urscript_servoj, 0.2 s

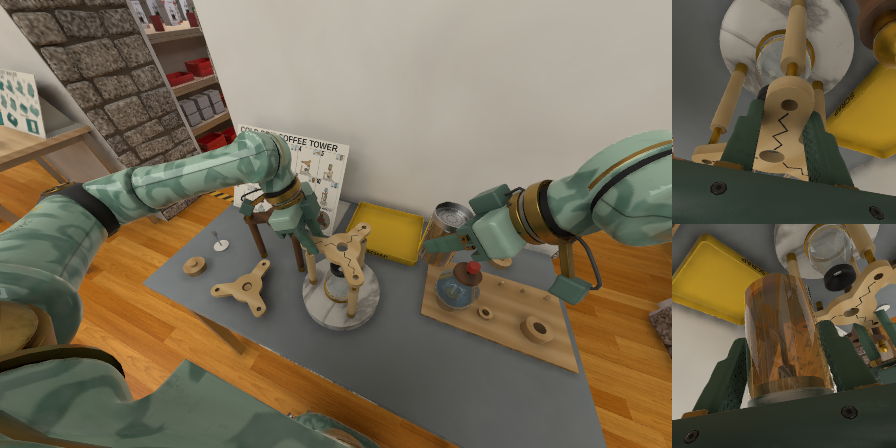R joints 118 42 -102 126 101 -59 46, 443 -46 1068, 30 49 -82, -85 52 0, 56. L joints 68 58 -59 122 117 -98 9, 425 189 968, 6 -36 -93, 99 17 0, 33. Torso joints 312. Base. Head 22 46. Camera 151 30 1349, 64 26 -72, 37 -93 0
servoj([2.0566, 0.7295, -1.7879, 2.1979, 1.7636, -1.0291, 0.8041]) # right
rq_move(124) # right
servoj([1.1825, 1.0061, -1.0375, 2.1270, 2.0341, -1.7126, 0.1510]) # left
rq_move(179) # left
set_torso([0.312])
set_base([0.000, 0.000, 0.0000])
set_head([0.3836, 0.8037])

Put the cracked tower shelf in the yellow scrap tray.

servoj([2.0572, 0.7311, -1.7872, 2.1988, 1.7645, -1.0289, 0.8034]) # right
rq_move(153) # right
servoj([1.2858, 0.9884, -1.0474, 2.1214, 2.1115, -1.7664, 0.2714]) # left
rq_move(210) # left
